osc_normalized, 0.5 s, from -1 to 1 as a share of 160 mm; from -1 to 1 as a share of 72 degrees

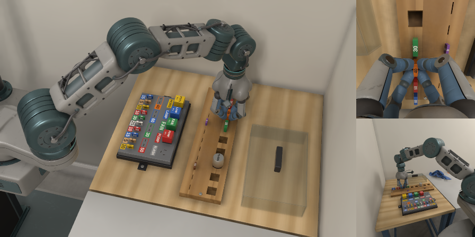R 612 286 843, 0 0 -100, -71 71 0, 12, tips 0 -15 156, 16 0 157, 0 16 157, -16 0 157. Base. Camera 675 -619 1833, -15 64 -75, 97 24 1

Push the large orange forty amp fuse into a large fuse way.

[-0.005, -0.003, 0.163, 0.000, 0.000, 0.000, 1.00, 0.000, 0.085, -0.077, -0.112, 0.000, -0.137, 0.000, -0.115, -0.147, 0.111, 0.000, -0.136, 0.000, 0.000, 0.000]
